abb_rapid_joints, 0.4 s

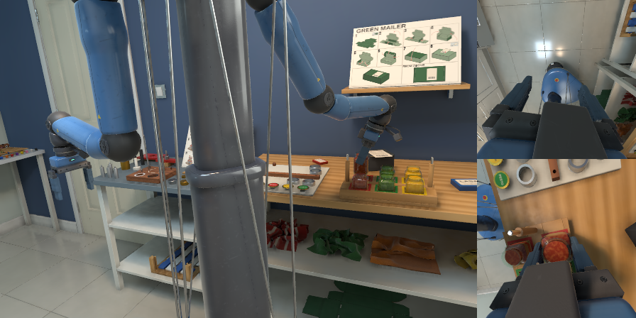R joints 83 25 62 17 -99 -124, 198 -661 916, 26 24 -94, 67 -74 -1, 55. L joints 31 -7 111 0 -104 0, 345 375 946, 0 0 -100, 52 -86 0, 94. Torso joints 830. Base. Camera -803 215 1284, 91 -33 -26, -36 -93 -7
T_ROB_R: MoveAbsJ [83.0,25.1,61.6,16.7,-98.6,-124.1], vmax, fine, tool0;
T_ROB_R: g_MoveTo 54.8;
T_ROB_L: MoveAbsJ [31.1,-7.1,110.8,0.1,-103.7,-0.1], vmax, fine, tool0;
T_ROB_L: g_MoveTo 94.0;
Set_torso [830.1];
Set_base [0.0,0.0,0.0];

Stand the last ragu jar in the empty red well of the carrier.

T_ROB_R: MoveAbsJ [83.9,25.6,60.9,16.0,-99.2,-127.3], vmax, fine, tool0;
T_ROB_R: g_MoveTo 49.8;
